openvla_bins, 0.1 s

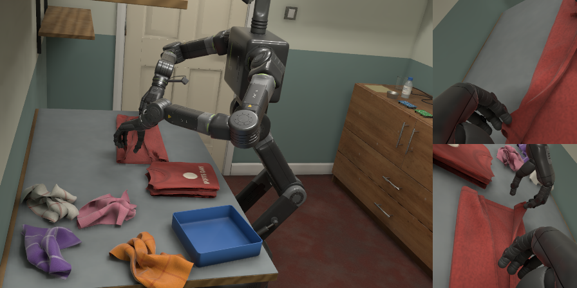R -259 -100 1889, -15 93 34, -24 30 -92, 37, tips 15 21 124, 21 73 125, 4 72 125, -13 73 121, -28 75 110. L -317 10 1674, -24 88 42, 84 41 -37, 37, tips 15 -21 125, 21 -73 125, 4 -73 126, -13 -72 121, -28 -75 109. Base. Camera 784, 13 -91 -40

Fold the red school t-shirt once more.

132 133 119 130 121 125 98 128 128 128 128 128 128 128 128 128 128 128 128 128 128 128 126 128 128 125 139 130 97 128 128 128 128 128 128 128 128 128 128 128 128 128 128 128 128 128 128
